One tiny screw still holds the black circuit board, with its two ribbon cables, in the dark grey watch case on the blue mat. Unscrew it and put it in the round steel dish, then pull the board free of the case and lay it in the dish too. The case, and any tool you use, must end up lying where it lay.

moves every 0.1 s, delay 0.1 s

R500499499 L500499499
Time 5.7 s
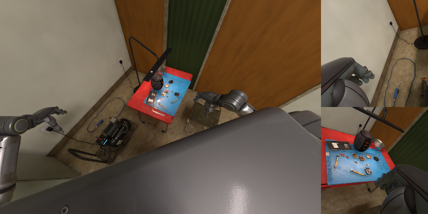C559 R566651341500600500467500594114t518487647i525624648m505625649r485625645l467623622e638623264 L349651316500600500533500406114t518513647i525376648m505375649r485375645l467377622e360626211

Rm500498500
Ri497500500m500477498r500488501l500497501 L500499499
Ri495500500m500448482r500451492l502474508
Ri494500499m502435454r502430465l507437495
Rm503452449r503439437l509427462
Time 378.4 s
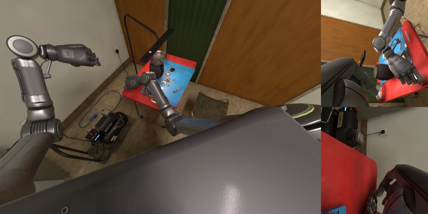C558 R439662396480574564405500470025t520526628i520585630m508552588r489548578l475546571e517638304 L402598378510575565401511503011t518465648i518423650m507448588r488452578l474454571e373609284

hold
Ri501494500
Rt500501499i501498499
Rt500505498i501495497m500500497r500500497l500501498
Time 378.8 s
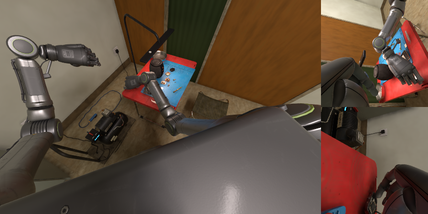C558 R439661396480574564405500470021t520528629i520582631m508552588r489548578l475546571e517638304 L402598378510575565401511503011t518465648i518423650m507448588r488452578l474454571e373609284

Rt500509497i501492496m500500496l501500497
Ri501491496r500500496
Ri501491497m500500496r500500497l501500497
Rt501506498i501494498m500500496r499500497l501500497
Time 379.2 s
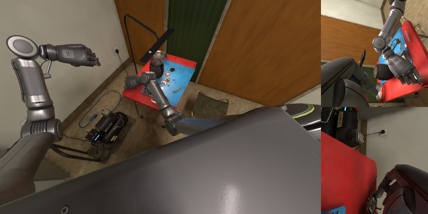C558 R439661396480574564405500470021t520528629i520582630m508552584r489548575l475546568e517638304 L402598378510575565401511503011t518465648i518423650m507448588r488452578l474454571e373609284

Rt501505498i501495498r499500497
Rm500500496r500500497l500500497
Rm500500496r500501497
Rr500501497l500501497
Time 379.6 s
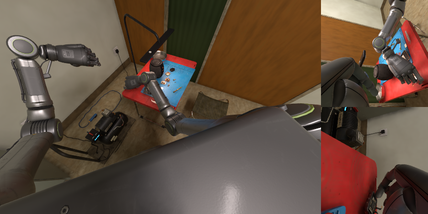C558 R439661397480574564405500470021t520528629i520582630m508552578r489548571l475547564e517638305 L402598378510575565401511503011t518465648i518423650m507448588r488452578l474454571e373609284

Rm500501498
hold
Rm500501499r499502499l500501499
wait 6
R501498499
R501497499
R501496500
R500494500
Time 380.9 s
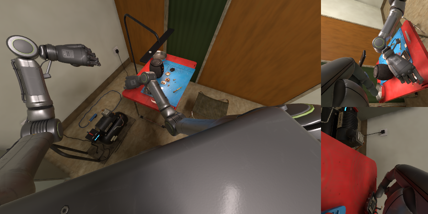C558 R439661396480574564405500470021t520528629i520582630m508553576r488550568l474548562e517638304 L402598378510575565401511503011t518465648i518423650m507448588r488452578l474454571e373609284

R500494500
R500494500
hold
hold
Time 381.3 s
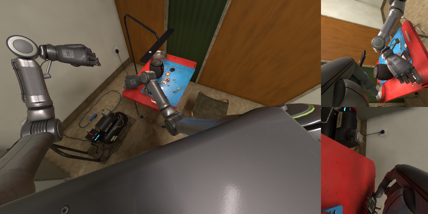C558 R439660396480574564405500470021t520528628i520582630m508553576r488550568l474548562e516637305 L402598378510575565401511503011t518465648i518423650m507448588r488452578l474454571e373609284

hold
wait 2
Rt500505498i501495499r500501499l500501499
hold
hold
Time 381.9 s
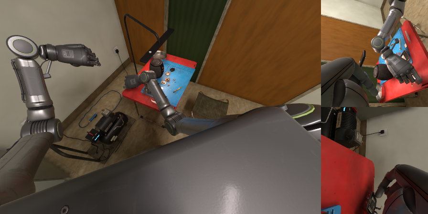C558 R439660397480574564405500470021t520529628i520582630m508553576r488551568l474549561e516637305 L402598378510575565401511503011t518465648i518423650m507448588r488452578l474454571e373609284

R501498499
hold
hold
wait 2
R507492495
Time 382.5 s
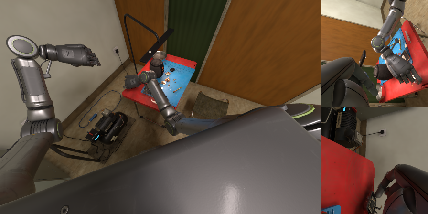C558 R439659396480574564405500470021t520529628i520582630m508553576r488551567l474549561e516637305 L402598378510575565401511503011t518465648i518423650m507448588r488452578l474454571e373609284

R514485490500499500500
R524481485
R531482482
R538485483499501499500t500505498i501493497m500501499r500501499
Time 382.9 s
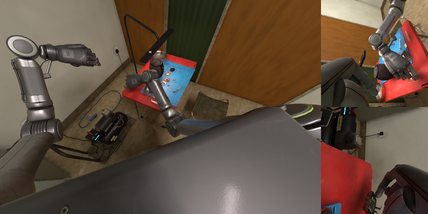C558 R445655393480574564405500469021t520529628i520582630m508553576r488551567l474549561e519640302 L402598378510575565401511503011t518465648i518423650m507448588r488452578l474454571e373609284

R541488485500503499500t500506498i501492497
R544490488500505499500t500508498i501491497
R545492490500506500500t500509497i501490496
R546493492500506500500i502489496
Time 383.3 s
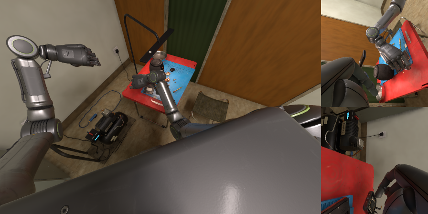C558 R456652389482574565404501472021t520529628i520582630m508554575r488552567l474549561e524643299 L402598378510575565401511503011t518465648i518423650m507448588r488452578l474454571e373609284

R546495493499506500500t501510496
R545495496500507500500
R546496499500508500500
R545496502500508500500
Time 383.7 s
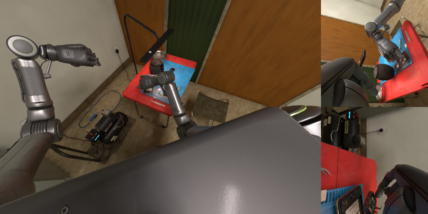C558 R470650387486574565402500479021t520529628i520582630m508554575r488552567l474549561e533647296 L402598378510575565401511503011t518465648i518423650m507448588r488452578l474454571e373609284

R545497505500509500500t500507497i501492497m500500499
R545498507500509500500t500504498i500494498
R546499508500509499500
R545498509500509499500
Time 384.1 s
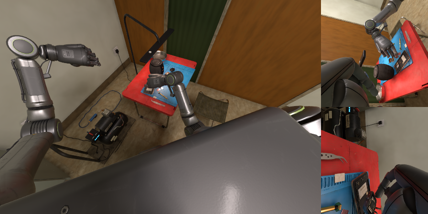C558 R486650389493574566401500489021t520529628i520582630m508554574r488552567l474549561e548649296 L402598378510575565401511503011t518465648i518423650m507448588r488452578l474454571e373609284

R545498509500509500500m500500501
R544498510500509500500
R544499511500509500500
R544500512500509500500
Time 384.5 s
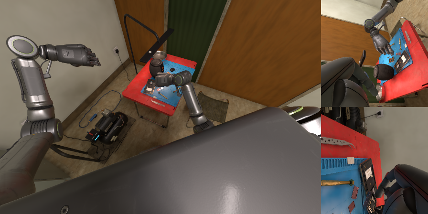C558 R498649392499575566400500497021t520529628i520582630m508554575r488552567l474549561e558648297 L402598378510575565401511503011t518465648i518423650m507448588r488452578l474454571e373609284

R544500514500509500500
R543501515501508500500
R542501517501508500500
R542502518501508499500
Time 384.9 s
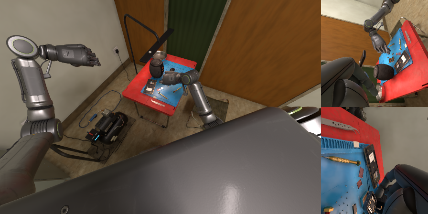C558 R513650397505575566400500507021t520529628i520582630m508554575r488552567l474549561e574646299 L402598378510575565401511503011t518465648i518423650m507448588r488452578l474454571e373609284

R542502518500508499500
R542502518500508499500
R541503518500508500500
R537507516501507500500
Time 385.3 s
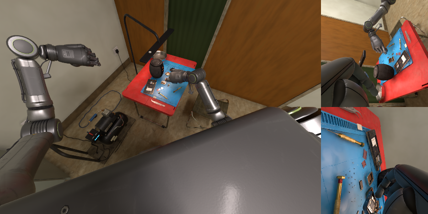C558 R526651403511575566401501516021t520529628i520582630m508554575r488552567l474549561e586642301 L402598378510575565401511503011t518465648i518423650m507448588r488452578l474454571e373609284

R530512513501506500500
R520516508
R510517504
R504514501
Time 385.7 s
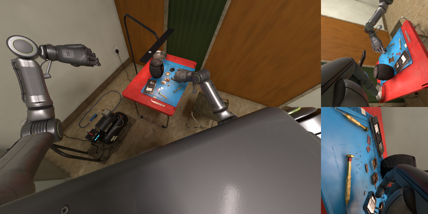C558 R534655406514574565402501521021t520529628i520582630m508554575r488552567l474549561e591640300 L401598378510575565401511503011t518465648i518423650m507448588r488452578l474454571e373609284

hold
hold
hold
hold
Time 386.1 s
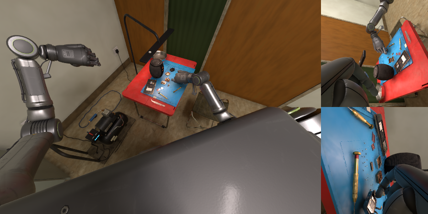C558 R534658406515574565402501521021t520529628i520582630m508554575r488552567l474549561e591641299 L402598378510575565401511503011t518465648i518423650m507448588r488452578l474454571e373609284

hold
hold
R500498499
R499498499
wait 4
R500500500
R500501501
R500503501
R500504501
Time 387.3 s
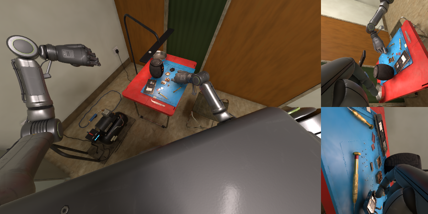C558 R534658406515574565402501521021t520529628i520582630m508554575r488552567l474549561e590641299 L402598378510575565401511503011t518465648i518423650m507448588r488452578l474454571e373609284

R500504500
R500504499
hold
R500502499
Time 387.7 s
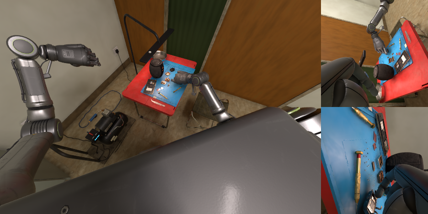C558 R534659406515574565402501521021t520529628i520582630m508554575r488552567l474549561e590642299 L402598378510575565401511503011t518465648i518423650m507448588r488452578l474454571e373609284

hold
R500501500
hold
hold
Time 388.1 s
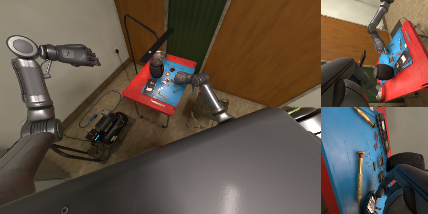C558 R534660406515574565402501521021t520529628i520582630m508554575r488552567l474549561e589642298 L402598378510575565401511503011t518465648i518423650m507448588r488452578l474454571e373609284

hold
hold
R500500499
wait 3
Ri501493497
Rt500506498
Rt500507498i502491496
Rt500508497i502490496
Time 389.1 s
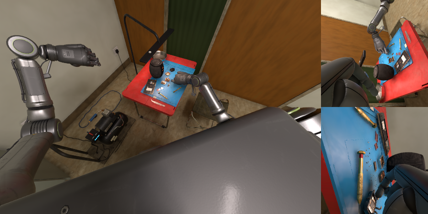C558 R534660407514574565402501521021t520529628i520582630m508554575r488552567l474549561e589642298 L402598378510575565401511503011t518465648i518423650m507448588r488452578l474454571e373609284

Rt500509497i502489496
R500499499t500510496i502489495
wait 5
Rt501508497i502491496
Rt500503499i500496499
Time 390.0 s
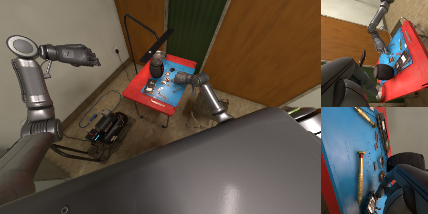C558 R534660406515574565402501521021t520529628i520582630m508554575r488552567l474549561e589642298 L402598378510575565401511503011t518465648i518423650m507448588r488452578l474454571e373609284

R500498500t500499500i500501500
hold
Rt500498500
Rt500497500i500503500m500499503r500499502l500499502
Ri500504500m500498508r500497507l500500504
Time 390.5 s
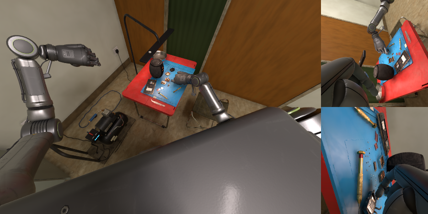C558 R534660406515574565402501521024t520527628i520583630m508554576r488551567l474549561e589642298 L402598378510575565401511503011t518465648i518423650m507448588r488452578l474454571e373609284

Rm500498509r500498504l500499504
Rm500499508r500497505l501498506
Ri500500499m500500506r500498504l501498505
Rr500498504l501500503
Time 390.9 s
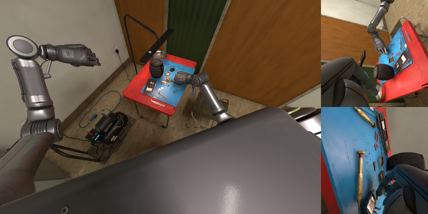C558 R534660407515574565402501521026t520525628i520586630m508552585r488548573l474547567e589642298 L402598378510575565401511503011t518465648i518423650m507448588r488452578l474454571e373609284

Rl501500502
R500498499r500500502l501500502
R500496499
R501493499r500501502l500499501
R501490499
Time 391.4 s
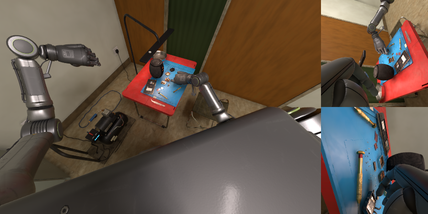C558 R534660406515574565402501521026t520525628i520586629m508552588r488547577l475547570e589642298 L402598378510575565401511503011t518465648i518423650m507448588r488452578l474454571e373609284

R500487500
R500489500
hold
hold
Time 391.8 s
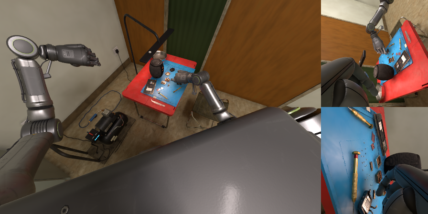C558 R534657407515574565402501521026t520525628i520586629m508552588r488548578l474546571e591641300 L401598378510575565401511503011t518465648i518423650m507448588r488452578l474454571e373609284

hold
hold
R499496501496495499500t500504500i500497500
R499493503492490499500t500507500i500494501
R499490505488485498500t501510500i501491501
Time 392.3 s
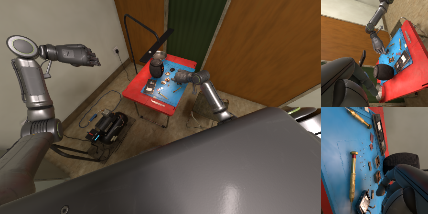C558 R534656407514575565402501519023t520527628i520585629m508552588r488548578l474546571e591639302 L402598378510575565401511503011t518465648i518423650m507448588r488452578l474454571e373609284

R499489507486482497500t500501500i500499500
R499491507485480497500t500502498i500497498m500500499r500500499l501501499
R500493508484479497500t500497500i500497500m500500501r500500501l501500500
R500496508484479498500t500502500
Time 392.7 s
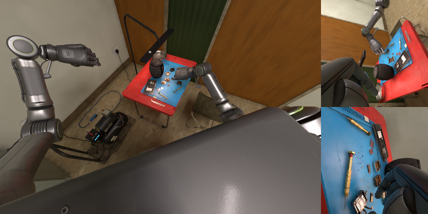C558 R533654408506582556400505503016t520532628i520580629m508552588r488548578l474546570e593633312 L401598378510575565401511503011t518465648i518423650m507448588r488452578l474454571e373609284

R500498509484478498500t500503501i500496501r500500501
R499499509484479497500
R499500509484479497500t500504500
R499500509484479497500t501502498i501496498m500500499r500500499
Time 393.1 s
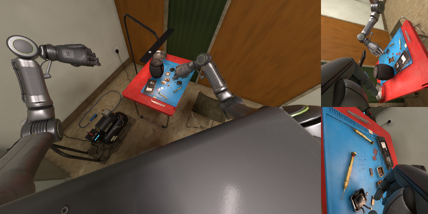C558 R532655410496592540403507476011t520535628i521575630m508552589r488548579l475546571e589623327 L402598378510575565401511503011t518465648i518423650m507448588r488452578l474454571e373609284

R499500509484479497500t500499500i500500499m499500500r500501500
R498500509484479497500t500498500i500500499
R498500508485481497500t500501501i500502501
R498500506488484497500t500502500
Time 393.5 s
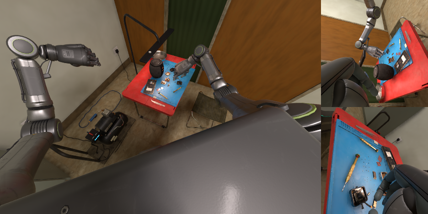C558 R532656413492597523411503454010t520535628i521574629m507552588r488548579l475546571e579614340 L402598378510575565401511503011t518465648i518423650m507448588r488452578l474454571e373609284

R499499504490487498500
hold
hold
hold
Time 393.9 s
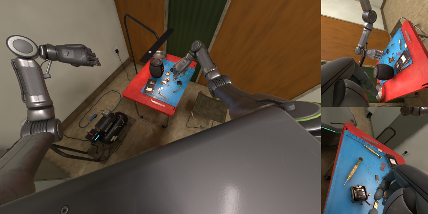C558 R532656414491599511418499442009t521537628i521575630m507552588r488548579l475546571e573608347 L402598378510575565401511503011t518465648i518423650m507448588r488452578l474454571e373609283

hold
hold
R498501499
R497503498
R496506497
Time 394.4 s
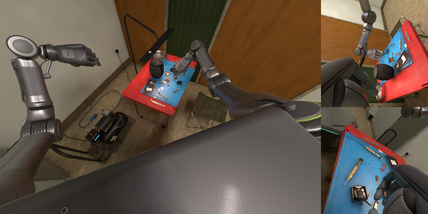C558 R532656414492599511419499442009t521537628i521575630m507552588r488548579l475546571e572608347 L402598378510575565401511503011t518465648i518423650m507448588r488452578l474454571e373609283

R497507497
R498507497
R499507498
hold
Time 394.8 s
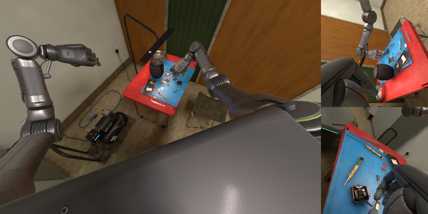C558 R531658413492599511418499442009t521537628i521575630m507552588r488548579l475546571e572609346 L402598378510575565401511503011t518465648i518423650m507448588r488452578l474454571e373609283

R500503499
hold
R500500499
hold
